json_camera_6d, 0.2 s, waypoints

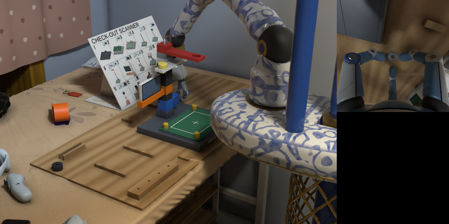R 28 -51 2033, 1 91 42, -66 -31 69, 33, tips 0 -25 132, 21 12 132, -21 12 132. Base. Camera 829, -1 -91 -42
{"arm": {"position": [0.028, -0.051, 2.033], "rotation": [-0.752, 0.282, -0.596, -0.659, -0.308, 0.686], "gripper": 0.033, "thumb": [0.000, -0.025, 0.132], "index": [0.021, 0.012, 0.132], "middle": [-0.021, 0.012, 0.132]}, "base": [0.000, 0.000, 0.000]}

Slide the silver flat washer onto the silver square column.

{"arm": {"position": [0.028, -0.039, 2.039], "rotation": [-0.752, 0.283, -0.595, -0.659, -0.309, 0.686], "gripper": 0.034, "thumb": [0.000, -0.024, 0.132], "index": [0.021, 0.012, 0.132], "middle": [-0.022, 0.012, 0.133]}, "base": [0.000, 0.000, 0.000]}
